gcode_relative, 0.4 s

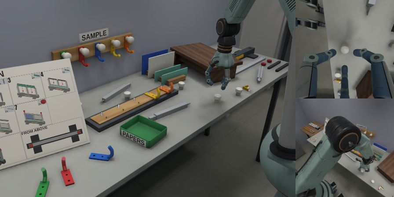R 432 -103 96, -1 0 -100, 96 -27 -1, 51, tips 0 -33 147, 29 17 146, -29 17 146. Base. Camera -409 860 662, 73 -50 -47, -55 -83 4

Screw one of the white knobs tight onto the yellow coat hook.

G91 G1 X-0.2 Y-1.3 Z-24.9 A0.0 B0.0 C-0.2 S51.3
